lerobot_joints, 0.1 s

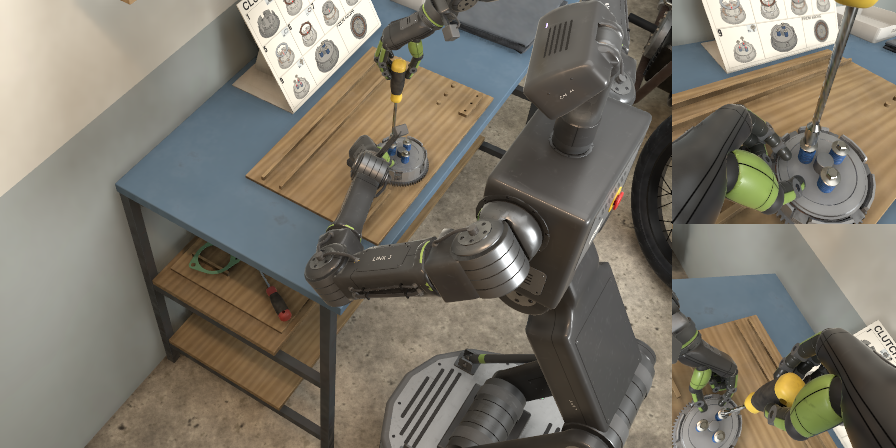R joints 117 67 -110 121 87 -54 26, 447 -215 283, 0 3 -100, 86 52 1, 23, tips 16 26 124, 21 65 125, 4 63 126, -13 59 122, -28 61 110. L joints 52 11 -84 85 -146 35 -101, 442 -182 56, -21 -61 -76, -94 33 -1, 10, tips 19 -28 124, 17 -63 125, 7 -44 73, -10 -41 65, -21 -39 59. Torso joints 466. Base. Camera -167 980 1434, 34 -53 -78, -84 -55 1
{"right_j1.pos": 116.6, "right_j2.pos": 67.1, "right_j3.pos": -110.2, "right_j4.pos": 120.8, "right_j5.pos": 86.7, "right_j6.pos": -53.5, "right_j7.pos": 26.0, "right_grip.pos": 24, "right_thumb_x.pos": 15.6, "right_thumb_y.pos": 25.8, "right_thumb_z.pos": 124.4, "right_index_x.pos": 21.3, "right_index_y.pos": 65.2, "right_index_z.pos": 125.2, "right_middle_x.pos": 4.0, "right_middle_y.pos": 63.1, "right_middle_z.pos": 125.5, "right_ring_x.pos": -12.8, "right_ring_y.pos": 59.2, "right_ring_z.pos": 121.7, "right_little_x.pos": -28.0, "right_little_y.pos": 61.1, "right_little_z.pos": 109.5, "left_j1.pos": 51.9, "left_j2.pos": 10.6, "left_j3.pos": -83.7, "left_j4.pos": 84.7, "left_j5.pos": -146.4, "left_j6.pos": 34.6, "left_j7.pos": -101.2, "left_grip.pos": 11, "left_thumb_x.pos": 18.7, "left_thumb_y.pos": -28.2, "left_thumb_z.pos": 124.2, "left_index_x.pos": 16.8, "left_index_y.pos": -63.0, "left_index_z.pos": 124.6, "left_middle_x.pos": 6.6, "left_middle_y.pos": -43.7, "left_middle_z.pos": 72.5, "left_ring_x.pos": -9.5, "left_ring_y.pos": -40.7, "left_ring_z.pos": 65.1, "left_little_x.pos": -21.3, "left_little_y.pos": -39.5, "left_little_z.pos": 58.6, "t1.pos": 465.6, "forward.pos": 0.0, "left.pos": 0.0, "turn_left.pos": 0.0}

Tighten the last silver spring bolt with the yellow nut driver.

{"right_j1.pos": 115.3, "right_j2.pos": 67.2, "right_j3.pos": -109.3, "right_j4.pos": 118.5, "right_j5.pos": 92.3, "right_j6.pos": -52.3, "right_j7.pos": 15.7, "right_grip.pos": 9, "right_thumb_x.pos": 18.3, "right_thumb_y.pos": 41.8, "right_thumb_z.pos": 120.4, "right_index_x.pos": 20.2, "right_index_y.pos": 54.4, "right_index_z.pos": 121.9, "right_middle_x.pos": 4.3, "right_middle_y.pos": 57.5, "right_middle_z.pos": 123.5, "right_ring_x.pos": -12.8, "right_ring_y.pos": 59.1, "right_ring_z.pos": 121.7, "right_little_x.pos": -28.0, "right_little_y.pos": 61.1, "right_little_z.pos": 109.6, "left_j1.pos": 51.6, "left_j2.pos": 10.4, "left_j3.pos": -84.2, "left_j4.pos": 83.7, "left_j5.pos": -146.3, "left_j6.pos": 34.8, "left_j7.pos": -101.4, "left_grip.pos": 14, "left_thumb_x.pos": 15.6, "left_thumb_y.pos": -27.1, "left_thumb_z.pos": 124.4, "left_index_x.pos": 15.5, "left_index_y.pos": -66.3, "left_index_z.pos": 125.5, "left_middle_x.pos": 6.6, "left_middle_y.pos": -43.7, "left_middle_z.pos": 72.3, "left_ring_x.pos": -9.6, "left_ring_y.pos": -40.8, "left_ring_z.pos": 64.3, "left_little_x.pos": -21.3, "left_little_y.pos": -39.4, "left_little_z.pos": 58.3, "t1.pos": 465.3, "forward.pos": 0.0, "left.pos": -0.1, "turn_left.pos": 0.0}
